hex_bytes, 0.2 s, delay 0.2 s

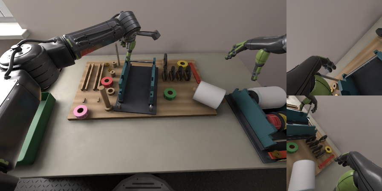R 353 323 388, -4 100 6, -43 -8 90, 96, tips 15 -12 123, 21 106 124, 4 106 126, -12 107 122, -28 105 102. L -71 392 574, -20 98 8, -2 8 -100, 73, tips 15 -4 124, 23 -91 125, 7 -92 125, -10 -40 66, -21 -39 59. Base. Head 0 52. Camera 545, 0 79 62, 100 0 0

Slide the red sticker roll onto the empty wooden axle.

8008008008008008000008008008008008008008008008008008008008008008006C78C98737A59BB7E23F5800800800800800800800800800800800800800800800800800800800800
